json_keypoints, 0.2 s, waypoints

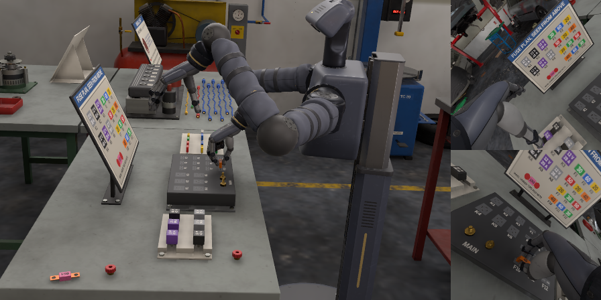R 387 45 878, -1 0 -100, 97 24 -1, 4, tips 15 37 124, 23 56 125, 6 56 125, -10 43 56, -22 42 51. L 462 355 1146, 0 0 -100, -100 0 0, 96, tips 15 12 123, 21 -106 124, 4 -106 125, -13 -107 122, -28 -104 102. Base. Camera 102 1726 1554, 15 -93 -35, -98 -18 5
{"right": {"points": [388.2, 44.6, 998.5, 375.6, 41.9, 878.5, 399.3, 47.8, 878.4], "thumb": [15.3, 36.6, 123.7], "index": [23.4, 56.2, 124.9], "middle": [6.2, 55.7, 124.9], "ring": [-9.7, 43.2, 55.7], "little": [-22.1, 42.3, 50.6]}, "left": {"points": [461.8, 355.3, 1266.0, 403.7, 355.0, 1146.0, 519.7, 355.2, 1145.9], "thumb": [15.1, 12.0, 123.1], "index": [21.1, -105.7, 124.2], "middle": [4.0, -106.2, 125.3], "ring": [-12.5, -106.9, 121.5], "little": [-28.1, -104.4, 102.2]}, "base": [0.0, 0.0, 0.000]}

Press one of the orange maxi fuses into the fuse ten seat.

{"right": {"points": [388.5, 44.0, 987.4, 377.8, 41.5, 867.5, 397.2, 46.3, 867.3], "thumb": [18.3, 64.1, 111.2], "index": [21.0, 42.7, 119.4], "middle": [5.2, 41.8, 117.9], "ring": [-10.7, 43.2, 56.7], "little": [-21.1, 41.3, 51.6]}, "left": {"points": [461.9, 355.2, 1266.2, 403.8, 354.9, 1146.2, 519.8, 355.2, 1146.1]}}
